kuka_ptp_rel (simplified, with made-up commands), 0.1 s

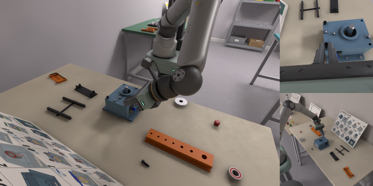R joints -40 51 -23 86 -31 70 128, 579 70 94, 0 -78 -62, -100 0 0, 9. Torso joints 510. Base. Camera 919 285 421, -72 -37 -59, -47 88 4

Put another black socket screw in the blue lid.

PTP_REL {A1 0.04, A2 0.25, A3 0.02, A4 -0.07, A5 0.04, A6 -0.14, A7 0.09}
GRIP(0.5)
